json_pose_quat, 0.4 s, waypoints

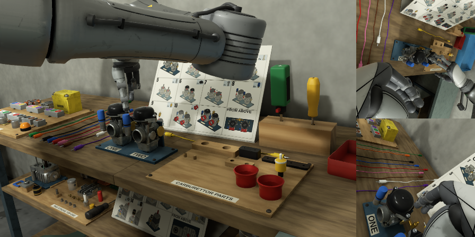R 589 53 983, -2 2 -100, 77 64 -1, 101, tips 9 -8 133, 26 110 135, 7 109 135, -11 43 71. L 576 361 1159, -58 -80 18, -27 39 88, 22, tips 15 -31 134, 25 -69 136, 6 -70 135, -11 -70 131. Base. Camera -33 -636 1204, 74 60 -30, 61 -79 -8
{"right": {"position": [0.589, 0.053, 0.983], "rotation": [0.015, -0.425, -0.905, -0.004], "gripper": 0.101, "thumb": [0.009, -0.008, 0.133], "index": [0.026, 0.110, 0.135], "middle": [0.007, 0.109, 0.135], "ring": [-0.011, 0.043, 0.071]}, "left": {"position": [0.576, 0.361, 1.159], "rotation": [0.765, 0.548, -0.331, -0.063], "gripper": 0.022, "thumb": [0.015, -0.031, 0.134], "index": [0.025, -0.069, 0.136], "middle": [0.006, -0.070, 0.135], "ring": [-0.011, -0.070, 0.131]}, "base": [0.000, 0.000, 0.000]}

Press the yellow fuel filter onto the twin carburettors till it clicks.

{"right": {"position": [0.600, -0.020, 0.983], "rotation": [0.012, -0.479, -0.878, -0.003], "gripper": 0.070, "thumb": [0.012, 0.009, 0.134], "index": [0.025, 0.095, 0.136], "middle": [0.007, 0.090, 0.135]}, "left": {"thumb": [0.015, -0.032, 0.135]}}
